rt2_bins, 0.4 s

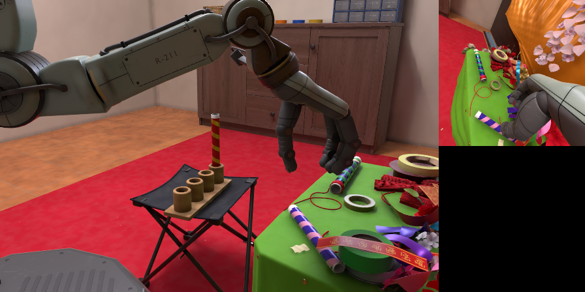R 546 -17 546, 0 0 -100, 100 -1 0, 46, tips 19 24 149, 27 88 150, 5 89 150, -16 90 146. Camera 285 -566 765, 17 93 -31, 98 -18 0

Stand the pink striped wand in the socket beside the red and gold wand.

0 128 128 120 128 128 128 154 128 128 128 128 128 128 128 128 128 128 128 128
